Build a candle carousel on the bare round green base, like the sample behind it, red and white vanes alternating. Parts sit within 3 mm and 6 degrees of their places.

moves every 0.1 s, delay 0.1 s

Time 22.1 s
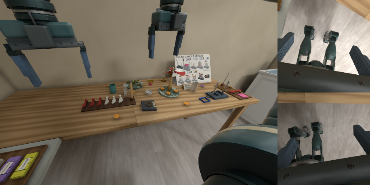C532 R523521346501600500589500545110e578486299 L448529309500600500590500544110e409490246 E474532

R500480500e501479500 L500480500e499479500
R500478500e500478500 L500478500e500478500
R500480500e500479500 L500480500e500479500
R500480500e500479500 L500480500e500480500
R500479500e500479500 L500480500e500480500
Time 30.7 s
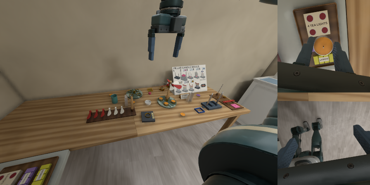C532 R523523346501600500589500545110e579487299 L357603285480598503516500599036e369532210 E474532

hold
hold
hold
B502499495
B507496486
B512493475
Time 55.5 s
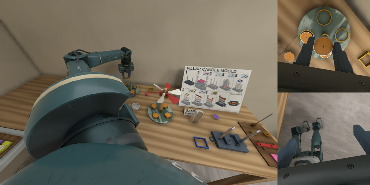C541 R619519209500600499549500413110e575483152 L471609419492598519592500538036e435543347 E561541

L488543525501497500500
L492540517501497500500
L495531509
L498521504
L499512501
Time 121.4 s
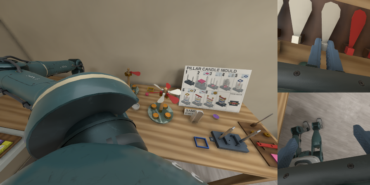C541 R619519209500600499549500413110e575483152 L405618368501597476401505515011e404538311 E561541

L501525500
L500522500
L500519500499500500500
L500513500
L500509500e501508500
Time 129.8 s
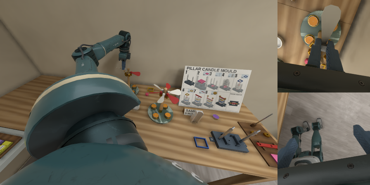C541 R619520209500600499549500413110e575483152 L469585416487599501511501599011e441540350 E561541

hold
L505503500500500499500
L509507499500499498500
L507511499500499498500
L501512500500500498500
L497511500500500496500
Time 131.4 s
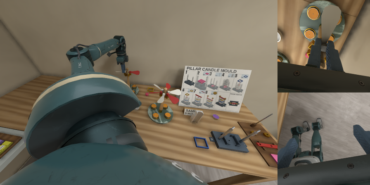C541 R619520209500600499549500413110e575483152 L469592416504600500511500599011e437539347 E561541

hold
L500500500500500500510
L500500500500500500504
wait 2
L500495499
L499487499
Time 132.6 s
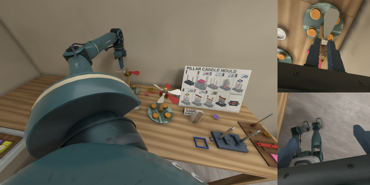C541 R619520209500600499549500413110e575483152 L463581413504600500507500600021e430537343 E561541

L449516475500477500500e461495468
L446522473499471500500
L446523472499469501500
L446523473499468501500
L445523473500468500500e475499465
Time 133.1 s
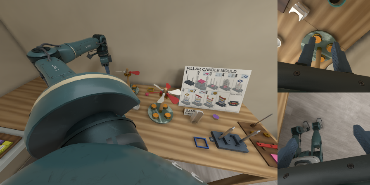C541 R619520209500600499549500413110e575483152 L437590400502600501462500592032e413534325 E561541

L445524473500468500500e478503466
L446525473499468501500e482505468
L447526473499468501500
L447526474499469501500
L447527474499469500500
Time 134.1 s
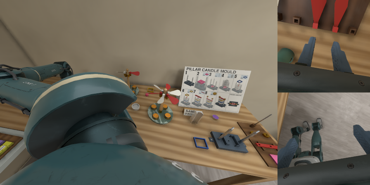C541 R619521209500600499549500413110e575484151 L384619373500600500401500516032e401543303 E561541

L491514496
L497509499500500500500
L499505500
hold
hold
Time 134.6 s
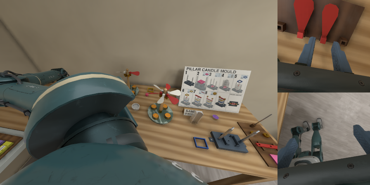C541 R619521209500600499549500413110e575484151 L380625371500600500401500513032e401546303 E561541

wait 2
L500510500
L500519499500500500490
L500520499
L500513500
L500507500
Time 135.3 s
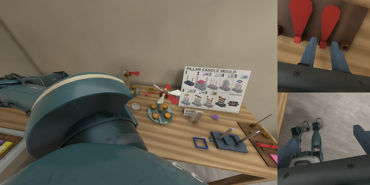C541 R619521209500600499549500413110e575484151 L380631371500600500401500513022e402549305 E561541

hold
L500500500
L500499500500500500485
L500500500
L500500500
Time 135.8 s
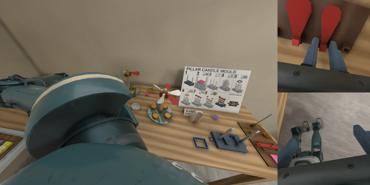C541 R619521209500600499549500413110e575484151 L380632371500600500401500513013e402549305 E561541

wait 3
L500500500
L500495500
L500490500
L500486500
L500486500
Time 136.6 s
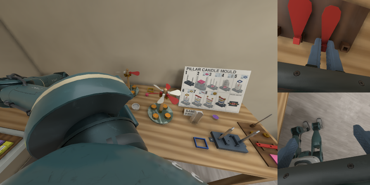C541 R619521209500600499549500413110e575484151 L380629371500600500401500513011e402547304 E561541

L500491500
hold
hold
L500500500
L500498500
L501490501
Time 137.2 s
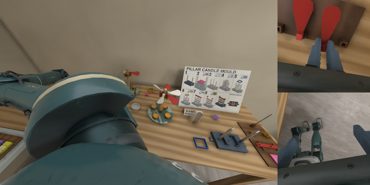C541 R619521209500600499549500413110e575484151 L380626371500600500401500513011e401546304 E561541

L503480502500502500500
L510465505500508500500e497485496
L520454510500516500500
L532450517499528500500
L541454523499538500500
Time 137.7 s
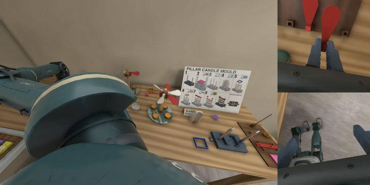C541 R619521209500600499549500413110e575484151 L386610374500600500404500529011e401536303 E561541

L548460527499545500500
L551466529500548500500e510491523
L554471530500549500500e513495529
L555474531500549501500e516497533
L556477531499549501500e519500534
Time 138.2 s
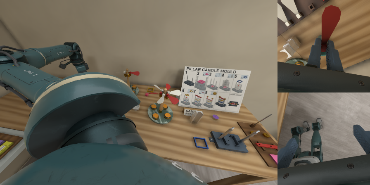C541 R619520209500600499549500413110e575484151 L412591389499600499457500590011e407531316 E561541

L556480532500548500500
L557482533500549500500
L557483533501549501500
L558485533501548501500
L558487533501548501500
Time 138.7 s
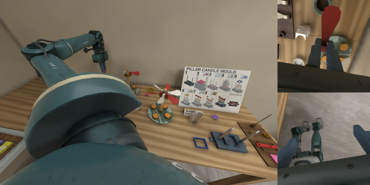C541 R619521209500600499549500413110e575484151 L441581406497600501542500591011e422533336 E561541

L558489532500544501500
L555492531501539501500
L546503526501528500500
L535514520501517500500
L520520512500508500500
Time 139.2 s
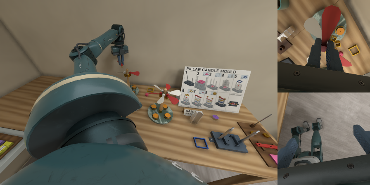C541 R619521209500600499549500413110e575484151 L469579421498600503589501545011e445541352 E561541

L509519505500504500500
L502514501
L500509500501501500500
hold
hold
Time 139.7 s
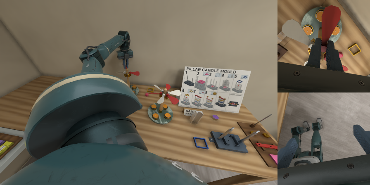C541 R619521209500600499549500413110e575484151 L473587423498600504592501540011e446542352 E561541

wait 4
L499499500
hold
hold
hold
L502504497499500498500
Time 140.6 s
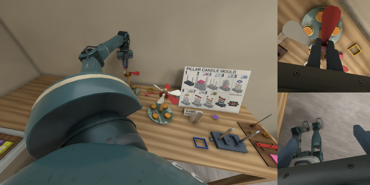C541 R619521209500600499549500413110e575484151 L472586423498600504592500540011e446542352 E561541

L503509494499499497500
L502511495
L500511498
L500510499
L500508500500500499500
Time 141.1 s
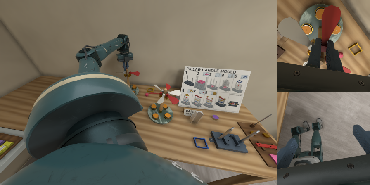C541 R619521209500600499549500413110e575484151 L473591422500600503591498541011e443542351 E561541

L500505500
hold
hold
hold
L500500500500500500510
L500500500500500500504
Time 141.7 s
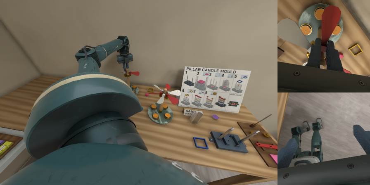C541 R619521209500600499549500413110e575484151 L473593422501600503591498541013e443542351 E561541

L500495500
L500486500
L500473499500498500500
L499459498500494500500
L495458495500490500514
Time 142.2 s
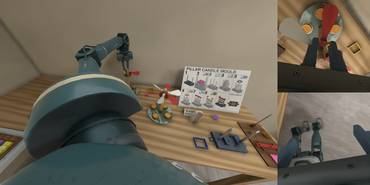C541 R619521209500600499549500413110e575484151 L473585421501600503590498543015e444541351 E561541

L491471491499486500500
L483492484499479501500
L476511477499469501500e461488479
L469523470500459500500e453484470
L465529466500452499500e454483465
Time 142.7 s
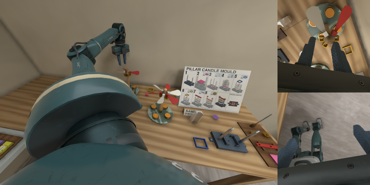C541 R619521209500600499549500413110e575484151 L463579412499600503561498580032e431536343 E561541

L463532463499448499500e460483465
L463532463499447499500e466486465
L463532463499446499500e471488466
L463532463499446499500e475488466
L463532463499446499500e479490468
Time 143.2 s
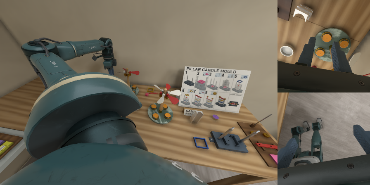C541 R619521209500600499549500413110e575484151 L446594395499600501480498598032e413528325 E561541

L464532463499446499500e481493468
L464533463500446499500e483495468
L464534464500447500500e486495470
L466534466500454500500e489497474
L469532470500466500500e492500481
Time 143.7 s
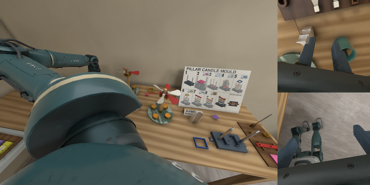C541 R619521209500600499549500413110e575484151 L427612375499600500408499540032e405525309 E561541

L475528476500478500500e494503486
L483522483500489500500
L491515491500496500500
L496509496
L499505499
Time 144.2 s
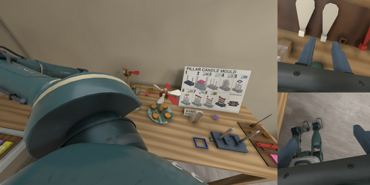C541 R619520209500600499549500413110e575484151 L417624366500600500401500512032e403527304 E561541

hold
hold
hold
L500510501
L501519501500500500490
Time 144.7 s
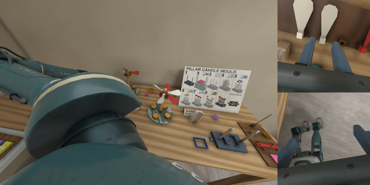C541 R619521209500600499549500413110e575484152 L417626366500600500401500513032e403528306 E561541

L501519501
L501513501
L500506500
hold
hold
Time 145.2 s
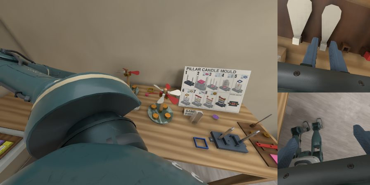C541 R619520209500600499549500413110e575484151 L417632366500600500401500513022e404530308 E561541

L500500500500501500485
hold
hold
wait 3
L500499500
L500495500
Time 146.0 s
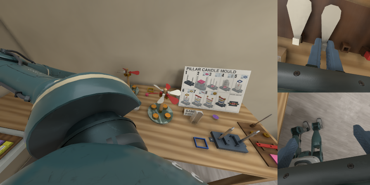C541 R619520209500600499549500413110e575484151 L417632366500600500401500514011e404530308 E561541

L500489500
L500486500e498496493
L500486500
L500491500
hold
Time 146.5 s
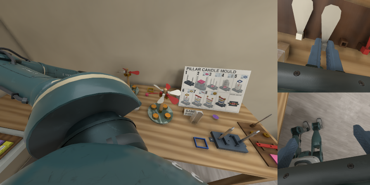C541 R619520209500600499549500413110e575484151 L417626366500600500401500514011e403528306 E561541

hold
hold
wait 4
L501491501500499500500
L504480503
L512466509499496500500
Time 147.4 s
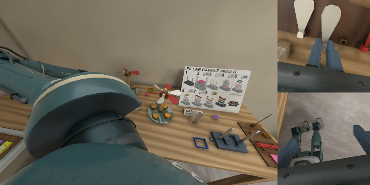C541 R619520209500600499549500413110e575484151 L419620367500600500401500512011e403526305 E561541

L523456516498493500500e505487506
L534454523497490500500e509490517
L541458528496487500500e514493528
L547464532496486500500e519497537
L551468535496485500500e522503541
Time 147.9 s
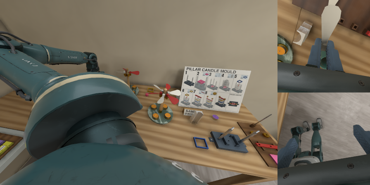C541 R619521209500600499549500413110e575484151 L438599381500600495400500491011e409521315 E561541

L552472536496485500500e525508542
L552474536497485499500e528513543
L553476536497486499500
L553478536497486499500
L550483535498488499500
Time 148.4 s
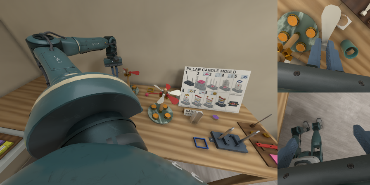C541 R619521209500600499549500413110e575484151 L466586399504599489406500465011e425528338 E561541

L545487531499492499500
L533495523499495500500
L521502515
L510505508
L503505503
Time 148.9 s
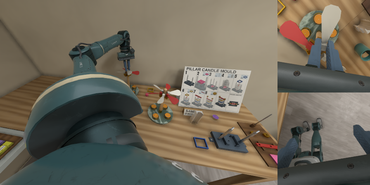C541 R619521209500600499549500413110e575484151 L478585408505599487409499459011e440539349 E561541

hold
L500501500
hold
hold
L499504504501501502500
L499507508502502503500
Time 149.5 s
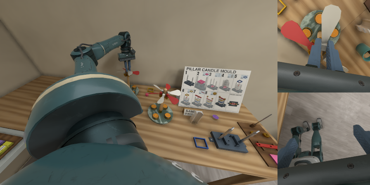C541 R619521209500600499549500413110e575484151 L478587409503599488408498460011e441540350 E561541

L499510506502502503500
L500511502502501501500
L499511499504501500500
L500509497507501499500
L500506495509502499500
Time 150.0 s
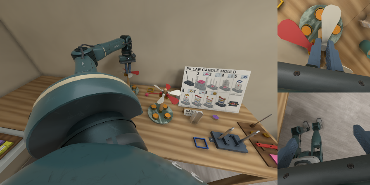C541 R619521209500600499549500413110e575484151 L478592410502600495407500462011e438538348 E561541

L500503495509502499500
L500501496507501499500
L500501498504500499500
hold
hold
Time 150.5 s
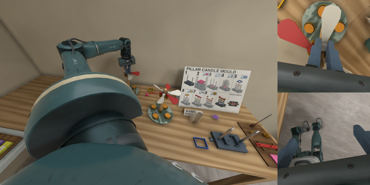C541 R619521209500600499549500413110e575484151 L478593408503600505407505464011e433533344 E561541

hold
L500500500500500500510
L500500500500500500504
hold
hold
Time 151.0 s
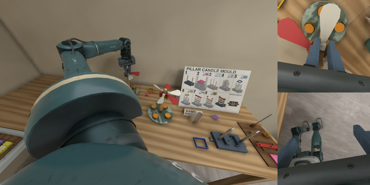C541 R619521209500600499549500413110e575484151 L478593408503600505407505464015e433533344 E561541

L500495500
L500487500
L498477499
L496468498500501500500
L490472496500502500517
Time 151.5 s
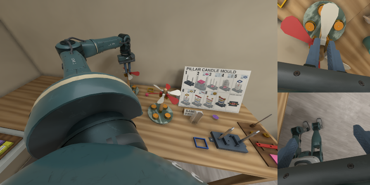C541 R619521209500600499549500413110e575484151 L477582408503600505406505465015e432532344 E561541

L482488492500502500500e487493490
L470504486500503501500
L458516481499506501500
L450523477499508500500
L446527476499510500500
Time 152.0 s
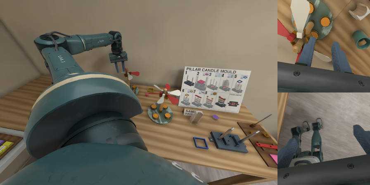C541 R619521209500600499549500413110e575484151 L460586400503600505404504473032e421524333 E561541

L446527475499510500500e476491469
L446527475498510501500e479495470
L445527475498510501500e481499472
L445527476499511501500e483502474
L446528476499511501500e485503475
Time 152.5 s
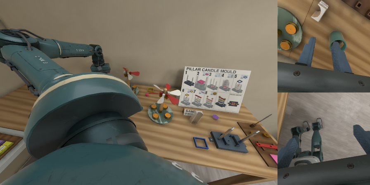C541 R619521209500600499549500413110e575484151 L429602386502600502400502493032e410522317 E561541

L446528475499510501500e487505478
L446528476499510501500e488509480
L447530476499510501500e489512481
L450530478499509501500e491514484
L455528480500506501500e492516487
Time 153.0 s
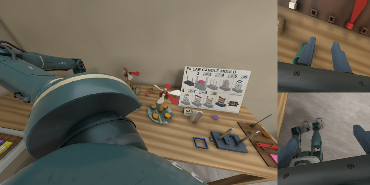C541 R619521209500600499549500413110e575484151 L404615375501600500400501509032e404527307 E561541

L465524484500504501500e494515491
L477518490e496513494
L488512495e498509498
L495508498e500503500
L498505499e500502500
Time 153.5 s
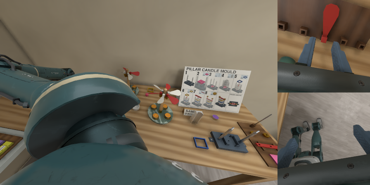C541 R619521209500600499549500413110e575484151 L393624370500600500401500512032e402533304 E561541

Le500501500
L500500500
hold
hold
hold
L500510500
